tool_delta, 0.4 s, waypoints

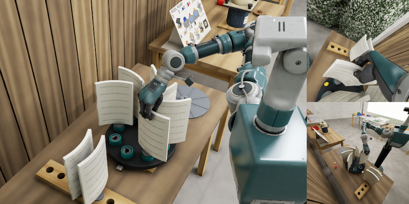R 24 805 875, -4 100 -1, -73 -3 -69, 5, tips 14 36 123, 23 55 125, 6 56 126, -10 43 56, -22 42 51. Base. Camera 1801, 3 64 76, 100 -4 0

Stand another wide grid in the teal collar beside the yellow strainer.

R503496506498499500495t508548467i494473484m498473482r500499500l501499501
